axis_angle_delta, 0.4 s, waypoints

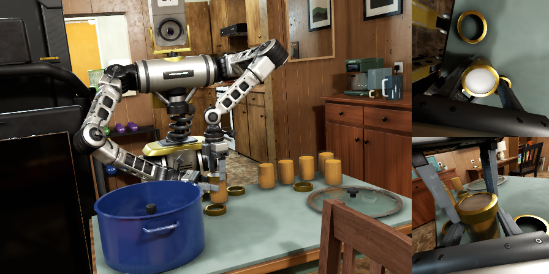R 295 52 76, 45 88 -17, 89 -46 0, 65. L 297 56 113, 0 -1 -100, 99 14 0, 70. Base. Camera 1526 -345 492, -94 28 -18, 30 95 -9

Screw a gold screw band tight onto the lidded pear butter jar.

right position: 0.0 0.0 0.0; rotation: 0.32 0.77 0.55 0.3; gripper: 6.0
left position: 0.0 0.1 -0.2; rotation: 0.00 0.00 -1.00 3.0; gripper: 8.5
